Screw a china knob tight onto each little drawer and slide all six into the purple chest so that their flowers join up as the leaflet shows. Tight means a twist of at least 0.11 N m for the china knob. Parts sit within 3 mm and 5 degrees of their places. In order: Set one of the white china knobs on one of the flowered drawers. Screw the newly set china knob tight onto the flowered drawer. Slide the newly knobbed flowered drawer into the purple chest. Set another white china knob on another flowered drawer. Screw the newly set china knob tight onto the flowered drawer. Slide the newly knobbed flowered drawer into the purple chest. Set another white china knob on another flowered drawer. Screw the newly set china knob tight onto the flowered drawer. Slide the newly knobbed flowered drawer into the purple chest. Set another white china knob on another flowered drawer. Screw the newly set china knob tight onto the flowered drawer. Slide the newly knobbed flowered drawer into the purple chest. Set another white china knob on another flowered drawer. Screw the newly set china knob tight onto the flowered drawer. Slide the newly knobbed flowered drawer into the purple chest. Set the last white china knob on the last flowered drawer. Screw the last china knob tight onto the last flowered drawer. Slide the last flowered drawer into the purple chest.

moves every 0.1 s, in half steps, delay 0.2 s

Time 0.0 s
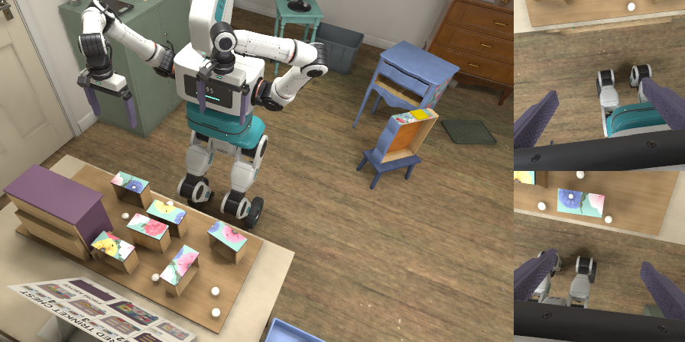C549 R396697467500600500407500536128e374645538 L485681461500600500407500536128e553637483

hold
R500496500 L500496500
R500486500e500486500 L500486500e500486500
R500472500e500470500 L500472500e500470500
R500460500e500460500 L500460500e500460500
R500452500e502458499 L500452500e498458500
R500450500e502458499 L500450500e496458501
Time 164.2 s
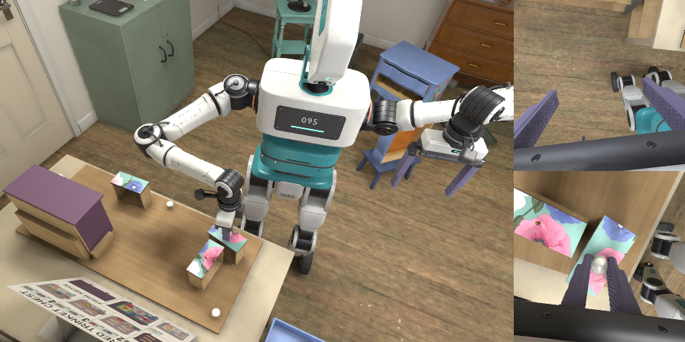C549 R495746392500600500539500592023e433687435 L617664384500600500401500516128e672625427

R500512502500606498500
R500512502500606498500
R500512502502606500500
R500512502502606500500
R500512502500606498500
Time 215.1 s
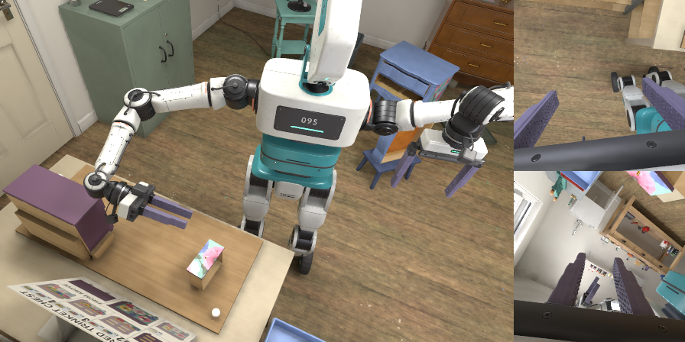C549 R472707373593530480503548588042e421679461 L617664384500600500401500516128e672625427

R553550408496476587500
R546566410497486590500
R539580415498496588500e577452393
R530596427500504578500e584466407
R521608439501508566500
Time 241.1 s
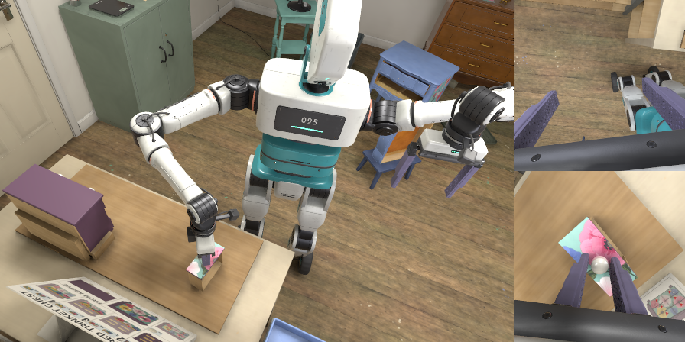C549 R479747371500600500539500408032e434671430 L617664384500600500401500516128e672625427

R500500500500400500500
R500500500500400500500
R500500500500398498500
R500500500500398498500
R500500500500398500500e500494500
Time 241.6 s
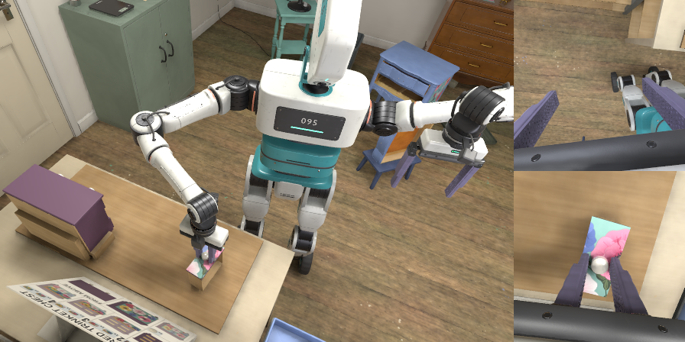C549 R479746371500600500598500480032e434671430 L617664384500600500401500516128e671625427

R500500500500398500500
R500500500500398500500
R500502500500400500500
R500500500500400500500
R500500500500398500500
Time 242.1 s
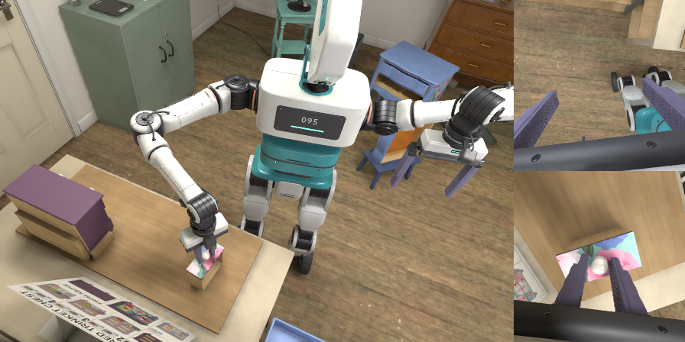C549 R479746371500600500571500570032e434670430 L617664384500600500401500516128e672625427

R500500500500398500500e497494503
R500500500500398500500
R500500500500400500500
R500500500500400500500
R500500500500398500500
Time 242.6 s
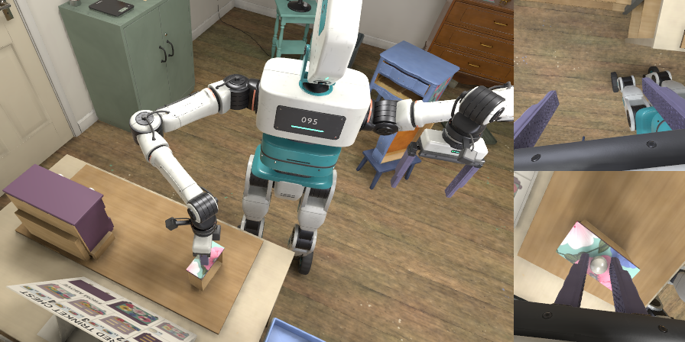C549 R479746371500600500472500596032e434670430 L617664384500600500401500516128e672625427

R500500500500398500500
R500500500500400500500e500492498
R500500500500400500500
R500500500502398500500
R500500500502402500500
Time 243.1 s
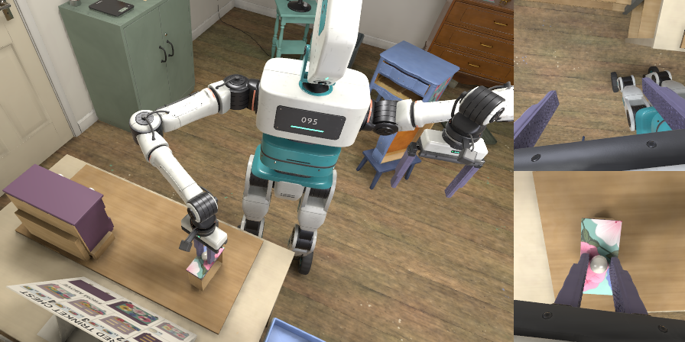C549 R479746371500600499405500531032e434669430 L617664384500600500401500516128e672625427

R500500500500422500500
R500500500500446500500
R500500500500472500500
hold
hold
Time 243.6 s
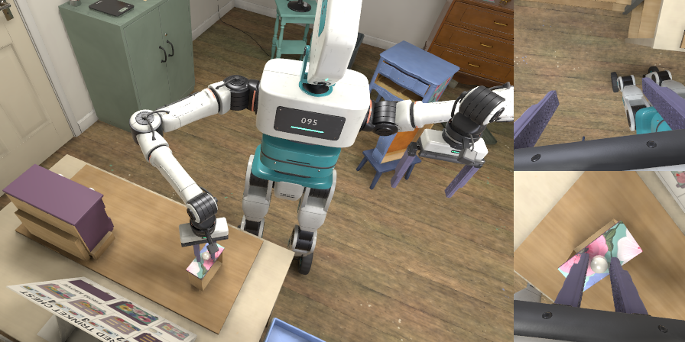C549 R479746371500600500405500469032e434670430 L617664384500600500401500516128e671625427

R500500500500502500468
hold
hold
hold
hold
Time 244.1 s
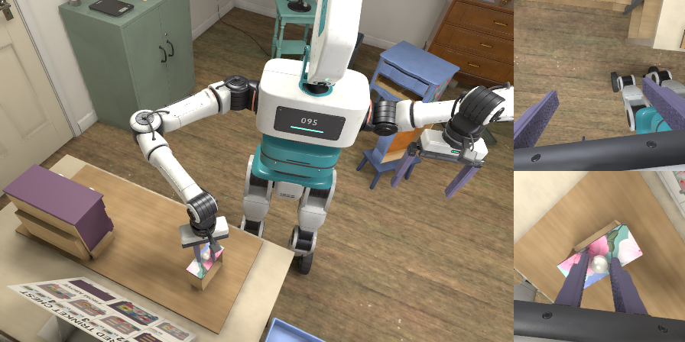C549 R479746371500600500405500469023e434670430 L617664384500600500401500516128e672625427

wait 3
R500506500500514500500
R500512500500536500500
R500512500500566500500
R500512500500590500500
R500512500500602500500e500500500
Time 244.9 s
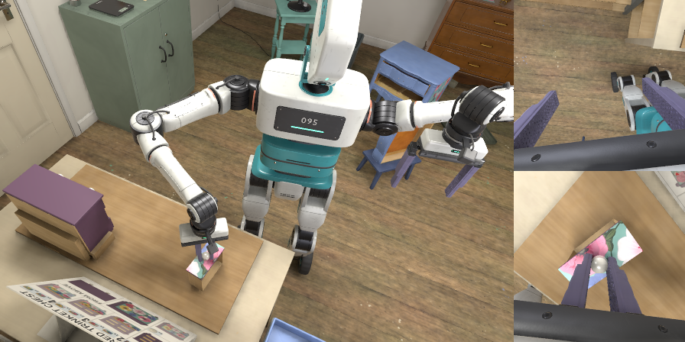C549 R479746371500600500400500496023e434670430 L617664384500600500401500516128e672625427

R498512500500604500500e500498500
R498512500500604500500
R498512500500606500500
R498512500500606500500
R498512501500604500500
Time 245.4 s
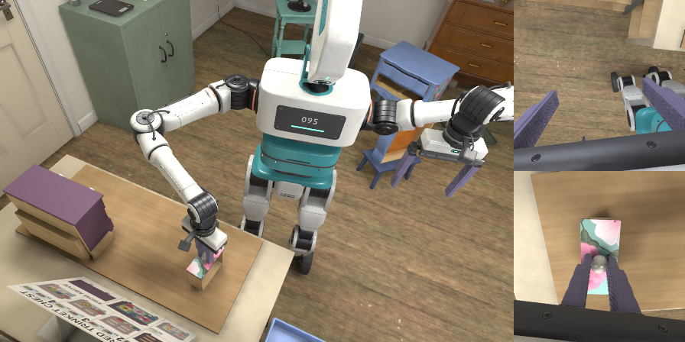C549 R479746371500600500442500581023e434670430 L617664384500600500401500516128e672625427

R498512501500604500500
R498512501500604500500e500502500
R498512501500606500500
R498512501500602500500
R498512501500584500500
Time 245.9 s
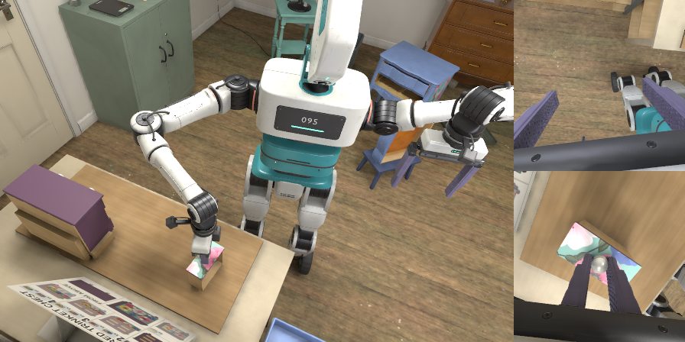C549 R479746371500600500526500596023e434670430 L617664384500600500401500516128e672625427

R498512501502560500500
R500512502502534500500
hold
hold
R497512503500502500510
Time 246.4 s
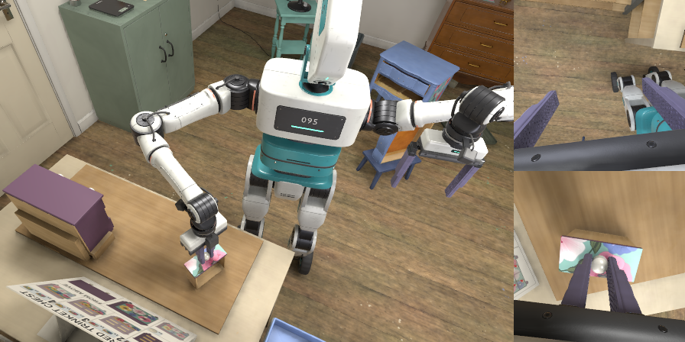C549 R479746371500600500574500567023e434671430 L617664384500600500401500516128e672625427

R497512503502502500509
hold
hold
hold
hold
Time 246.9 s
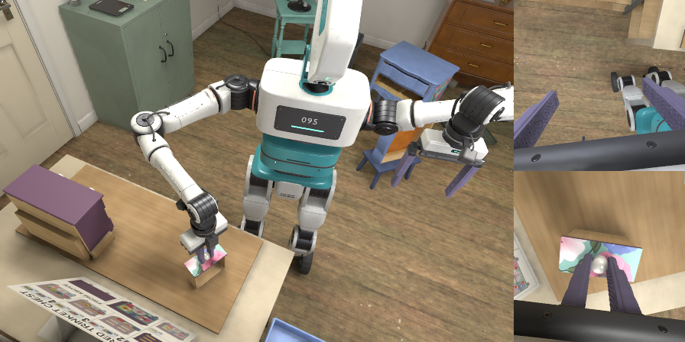C549 R479748371500600500574500567033e434672430 L617664384500600500401500516128e672625427

R502500500500498500500
R500498500500484500500
R500496500500468500500
R500494500500454500500
R500496500500446500500e497490503
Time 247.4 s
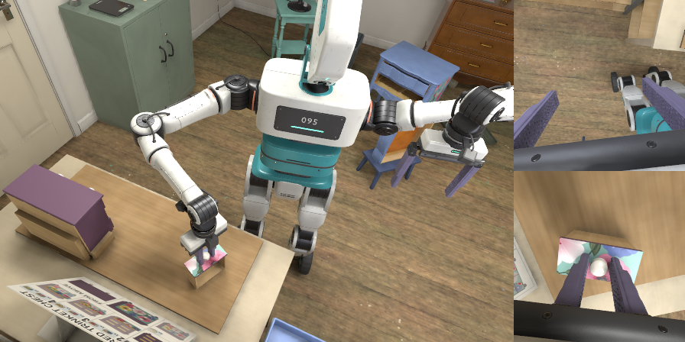C549 R479747371500600500566500575032e434671430 L617664384500600500401500516128e672625427

R500496500500454500500
R500496500500468500468
R500498500500484500500
hold
hold
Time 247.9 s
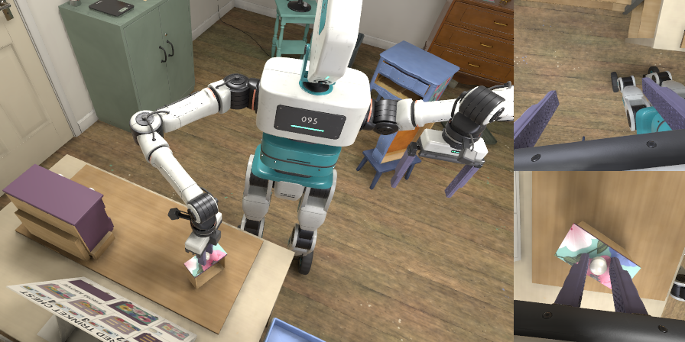C549 R479746371499600500535500594024e434670430 L617664384500600500401500516128e672625427

hold
hold
R500488498
R500474500
R501454502497500497500
R502438511495502495500
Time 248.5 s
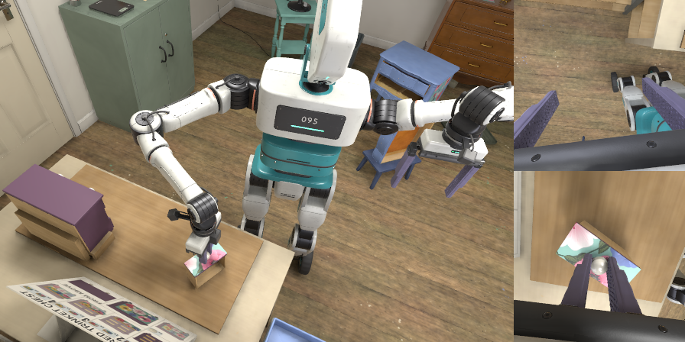C549 R479744371499600500535500594023e434669430 L617664384500600500401500516128e672625427

R500426533497514485500
R503426558504528476500
R504446579518546469500
R506470588535558465500
R507486582548562464500
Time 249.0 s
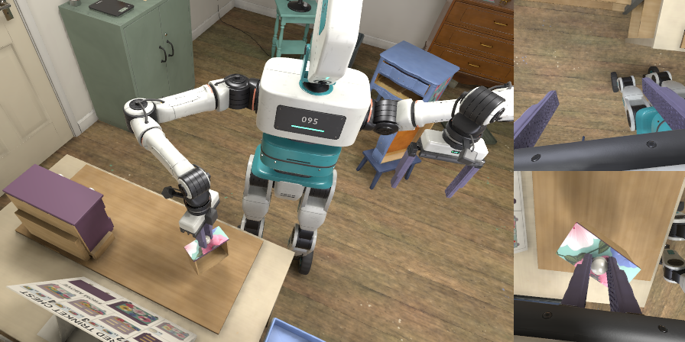C549 R479727380513599499549495587023e425665444 L617664384500600500401500516128e672625427

R507494574553562465500
R507496567557560468500
R508498562558558471500
R507500557562554473500
R506500555566550474500
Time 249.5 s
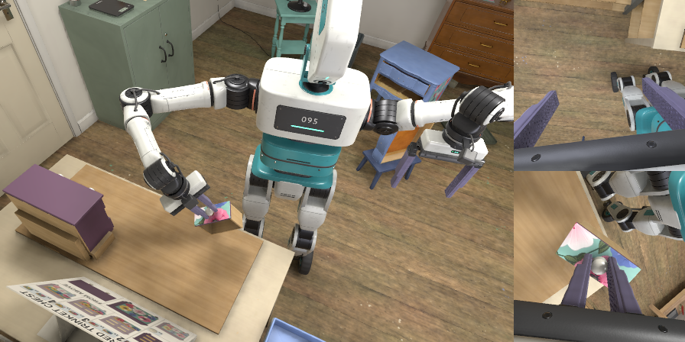C549 R482724403554580526576440525023e421669457 L617664384500600500401500516128e672625427

R506498553567548477500
R504498552569546479500
R501498549571542480500
R498498545573540478500
R496500542575540479500
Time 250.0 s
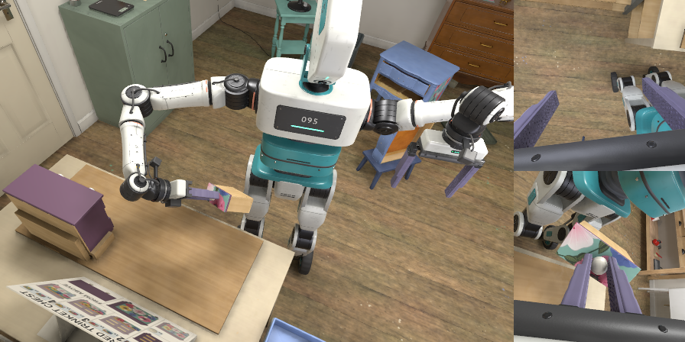C549 R483724416581547535559433455023e419673466 L617664384500600500401500516128e672625427

R493500539574538481500
R489500538574536481500
R485502536573536478500
R482502531571536476500
R479502528572536474500
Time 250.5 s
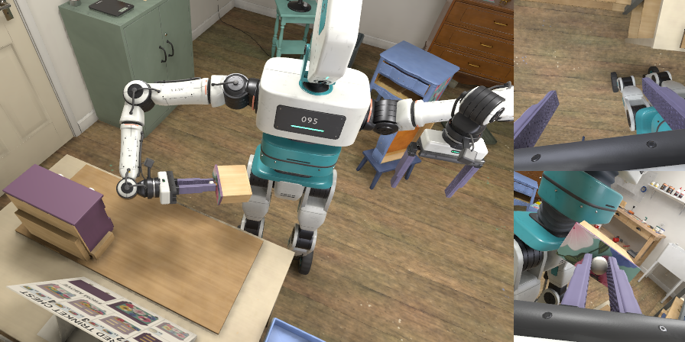C549 R480724428599504516517485403023e418675477 L617664384500600500401500516128e672625427

R475504527573536470500
R472506524571536468500
R469508519571534468500
R467508517572530466500
R465510516570528463500
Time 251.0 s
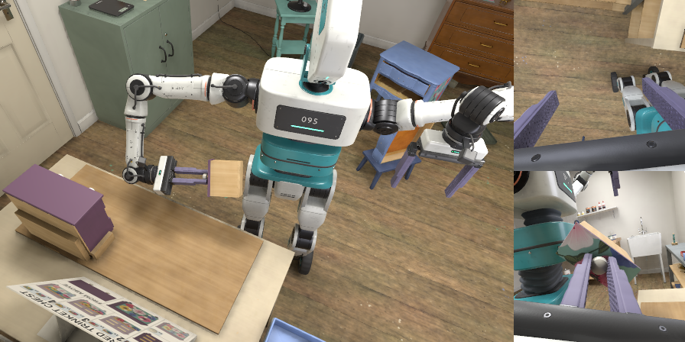C549 R473725435594478473488553416023e419673486 L617664384500600500401500516128e672625427

R461512516569528461500
R458514515567530458500
R454514514566532456500
R443518513560536453500
R435520513557540452500
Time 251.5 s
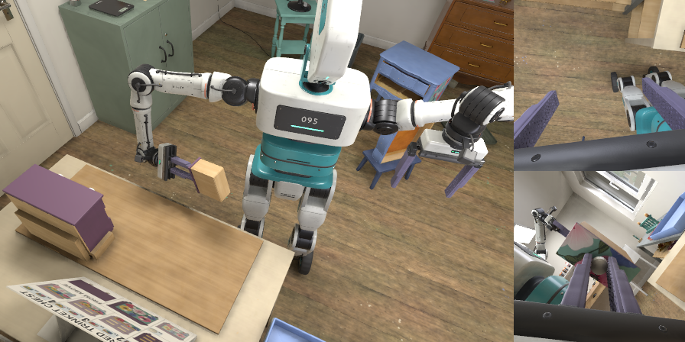C549 R463729439573477436499594465023e419669491 L617664384500600500401500516128e672625427

R427522514549546450500
R423522513541552448500
R422522510534554444500
R418520509524556442500
R417520511517558438500
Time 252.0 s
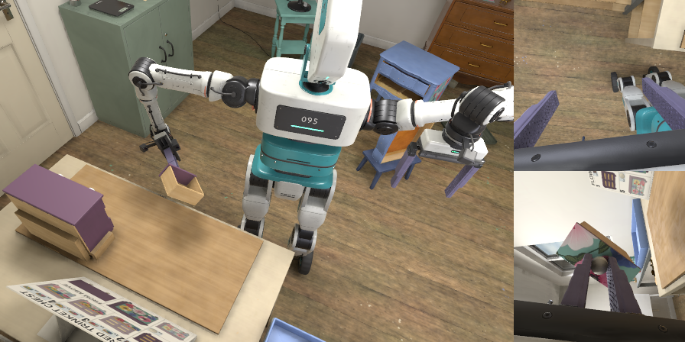C549 R443735443528491404541591503023e419667493 L617664384500600500401500516128e672625427

R415520511509558436500
R404524514500558440500
R392526514494554447500
R393524510491538467500
R403520502493520488500
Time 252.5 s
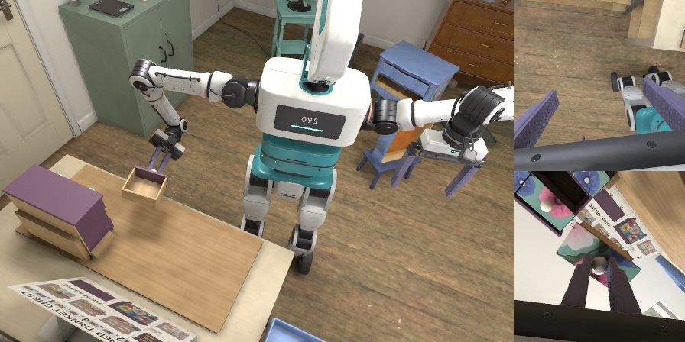C549 R418741447471501404581554476023e419670492 L617664384500600500401500516128e672625427

R424516492496506501500
R444510487499498506500
R461506483501498506500
R474502481
R484502482
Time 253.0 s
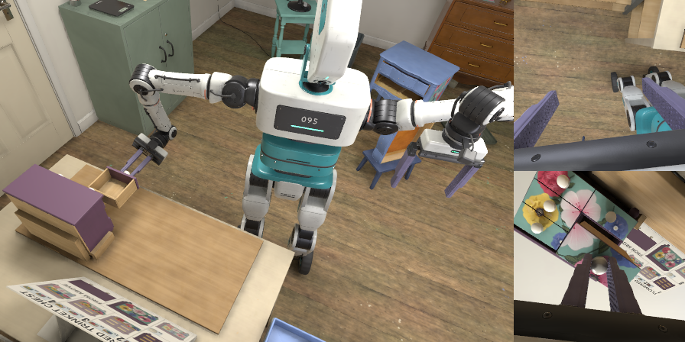C549 R396746446460500408581546464023e419672491 L617664384500600500401500516128e672625427

R490500483
R494498490
hold
R500500500
hold
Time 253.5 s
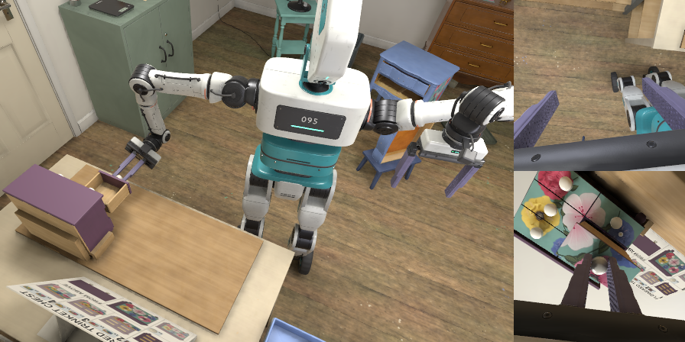C549 R393746442459500409581547464023e419672491 L617664384500600500401500516128e672625427

hold
R500500498500502500500
R499500494502502500500
R498500491
R496500491
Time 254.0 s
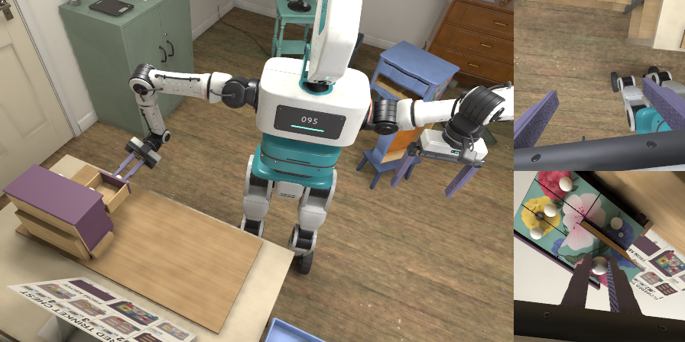C549 R392746441459501409580547464023e419671491 L617664384500600500401500516128e672625427

R494500490
R495498488
R495498488
R495498488
R495500486
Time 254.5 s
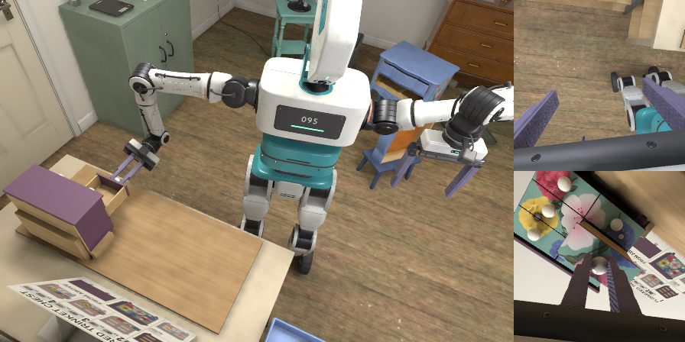C549 R391746438459501409581547464023e419671491 L617664384500600500401500516128e672625427

R495500485
R496498489
hold
hold
R495500488
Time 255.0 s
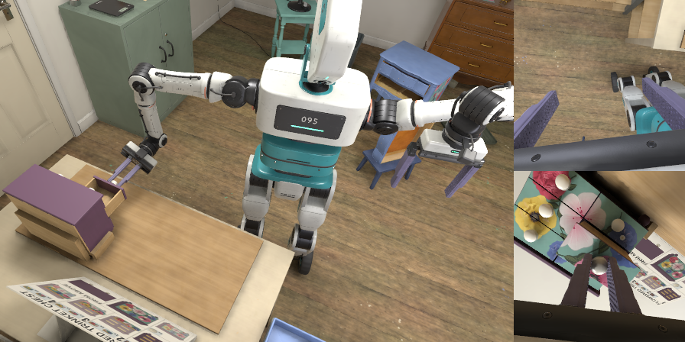C549 R390746436458501409580547464023e419670491 L617664384500600500401500516128e672625427

R488500473
R483500459
R479498450
R477498447
R479500450
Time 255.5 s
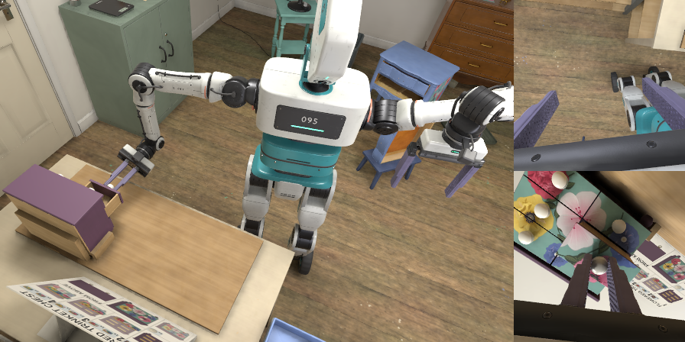C549 R387746429459501409580547464023e419671490 L617664384500600500401500516128e672625427

R481500457
R487500466
R491498475
R494500482
R496500489
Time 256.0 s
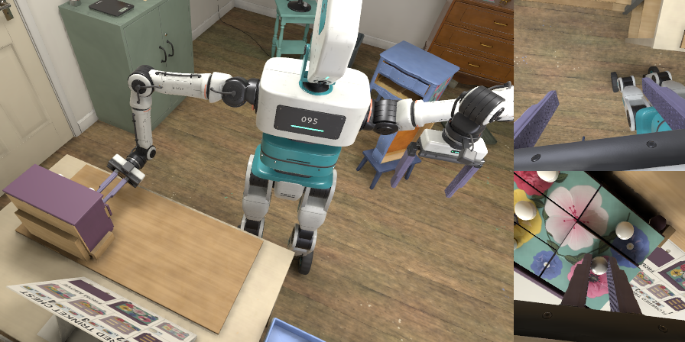C549 R381746417458501409580547464023e419672489 L617664384500600500401500516128e672625427

R499500494500500500519
hold
hold
hold
hold
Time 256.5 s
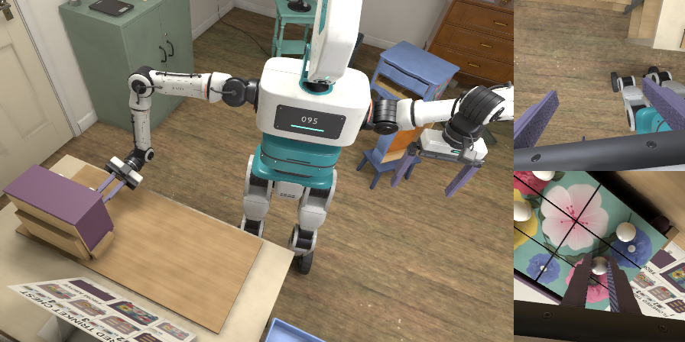C549 R381747415459501409581547464025e419672489 L617664384500600500401500516128e672625427

hold
hold
hold
R504500511
R511498525
R519496543
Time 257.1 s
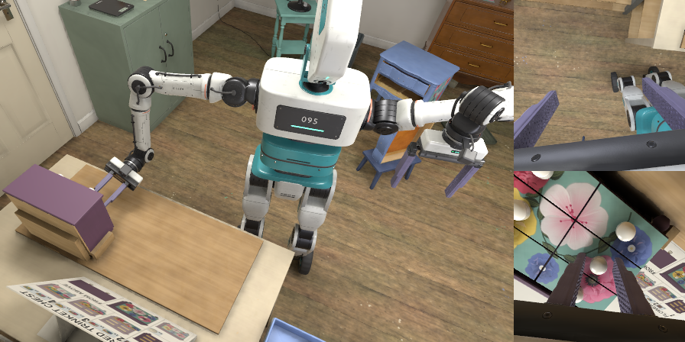C549 R381747416458501409580547464042e419672489 L617664384500600500401500516128e672625427

R527494560
R529484569
R529474569
R525466559
R520462544
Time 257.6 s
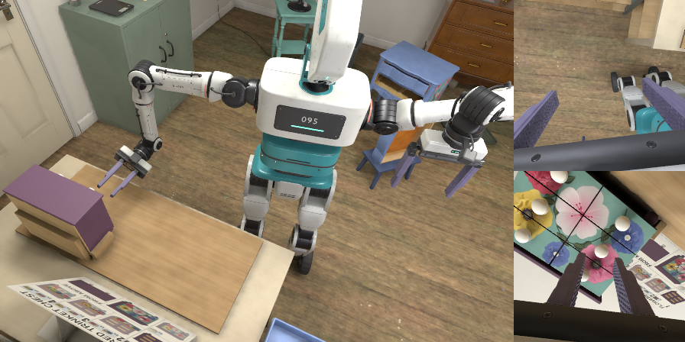C549 R389742434458502409580547464042e419667492 L617664384500600500401500516128e672625427

R511476523
R503492505
hold
hold
hold
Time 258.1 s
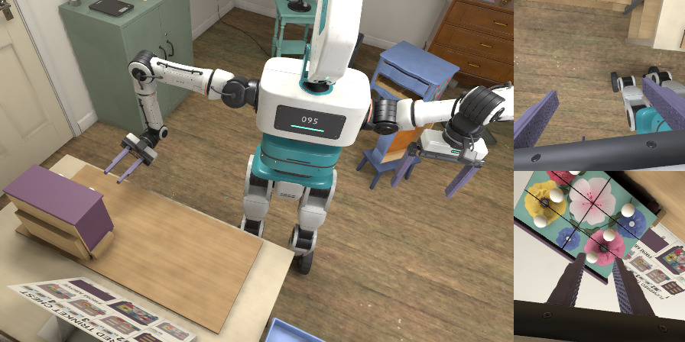C549 R391738438458502409580547464042e420662494 L617664384500600500401500516128e672625427

hold
hold
hold
hold
hold
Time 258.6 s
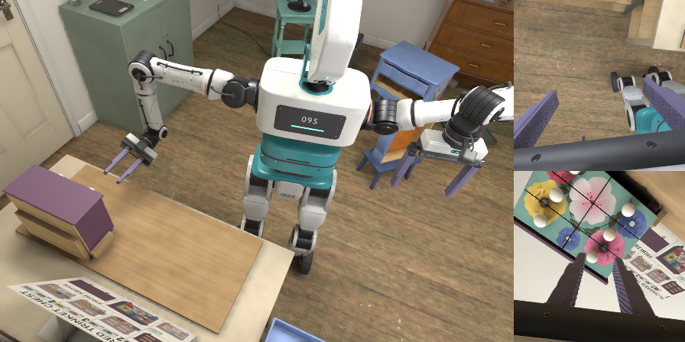C549 R391738438458501409580547464042e420662494 L617664384500600500401500516128e672625427

hold
hold
